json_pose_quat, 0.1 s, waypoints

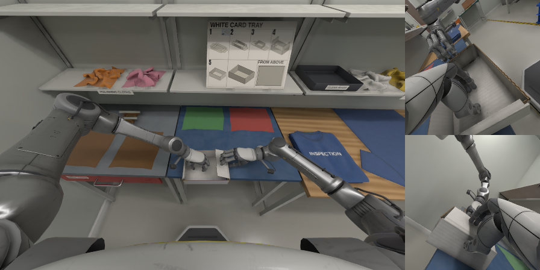R 464 -127 76, -1 64 -77, 0 77 64, 47, tips 13 19 134, 25 82 135, 6 83 135, -11 83 132. L 467 22 19, 0 -1 -100, -1 100 -1, 37, tips 14 -24 134, 25 -77 135, 6 -77 135, -11 -78 131. Base. Head 0 50. Camera 132 -1 710, 64 0 -77, 0 -100 0
{"right": {"position": [0.464, -0.127, 0.076], "rotation": [0.004, 0.002, -0.940, -0.341], "gripper": 0.047, "thumb": [0.013, 0.019, 0.134], "index": [0.025, 0.082, 0.135], "middle": [0.006, 0.083, 0.135], "ring": [-0.011, 0.083, 0.132]}, "left": {"position": [0.467, 0.022, 0.019], "rotation": [0.000, 0.003, -1.000, 0.003], "gripper": 0.037, "thumb": [0.014, -0.024, 0.134], "index": [0.025, -0.077, 0.135], "middle": [0.006, -0.077, 0.135], "ring": [-0.011, -0.078, 0.131]}, "base": [0.000, 0.000, 0.000], "head": [0.001, 0.873]}

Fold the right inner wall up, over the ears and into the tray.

{"right": {"position": [0.464, -0.123, 0.061], "rotation": [0.003, 0.002, -0.970, -0.241], "index": [0.025, 0.083, 0.135], "middle": [0.006, 0.082, 0.135], "ring": [-0.011, 0.084, 0.132]}, "left": {"position": [0.467, 0.023, 0.017], "rotation": [-0.001, 0.002, -1.000, -0.001], "gripper": 0.041, "thumb": [0.013, -0.020, 0.135]}, "base": [0.000, 0.000, -0.001], "head": [0.018, 0.870]}
